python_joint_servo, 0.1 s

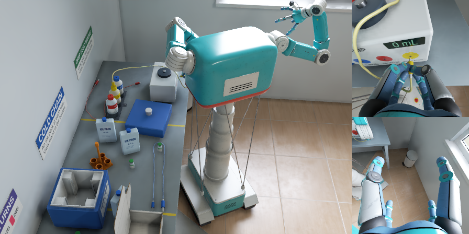R joints -10 59 90 138 -56 114 -56, 178 -438 411, 67 34 -67, 18 -94 -29, 126, tips 0 -73 123, 72 0 123, 0 72 123, -72 0 123. L joints 96 1 -115 94 90 -96 -58, 334 110 73, 24 71 -66, 93 4 37, 3, tips 0 3 121, 6 0 123, 0 -14 122, -15 0 122. Torso joints 490. Base. Camera -1317 828 1485, 66 -27 -70, -37 -93 0
right.servo_j([-0.177, 1.027, 1.564, 2.410, -0.982, 1.984, -0.986])
right.gripper.move(0.126)
right.move_thumb(0.000, -0.073, 0.123)
right.move_index(0.072, 0.000, 0.123)
right.move_middle(0.000, 0.072, 0.123)
right.move_ring(-0.072, 0.000, 0.123)
left.servo_j([1.683, 0.021, -2.006, 1.639, 1.568, -1.669, -1.008])
left.gripper.move(0.003)
left.move_thumb(0.000, 0.003, 0.121)
left.move_index(0.006, 0.000, 0.123)
left.move_middle(0.000, -0.014, 0.122)
left.move_ring(-0.015, 0.000, 0.122)
torso.move(0.490)
base.move(0.000, 0.000, 0.000)

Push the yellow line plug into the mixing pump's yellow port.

left.servo_j([1.683, 0.029, -2.010, 1.644, 1.563, -1.665, -1.010])
left.gripper.move(0.000)
left.move_thumb(0.000, -0.009, 0.113)
left.move_index(-0.015, 0.000, 0.107)
left.move_middle(0.001, 0.005, 0.110)
left.move_ring(0.004, -0.001, 0.111)
